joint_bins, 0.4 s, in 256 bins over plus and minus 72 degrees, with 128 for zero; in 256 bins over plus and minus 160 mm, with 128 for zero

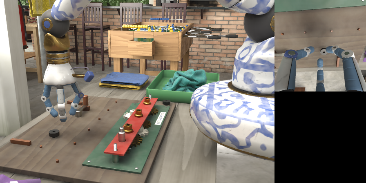R joints -21 51 -17 86 18 47 -60, 583 92 88, -1 0 -100, 54 84 -1, 38, tips 0 -28 146, 23 13 146, -23 13 146. Torso joints 569. Base. Camera 170 784 397, 26 -92 -30, -96 -27 0

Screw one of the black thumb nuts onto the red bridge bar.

130 139 131 115 127 131 127 73 128 127 129 130 129 129 126 129 129 128 128 128 128
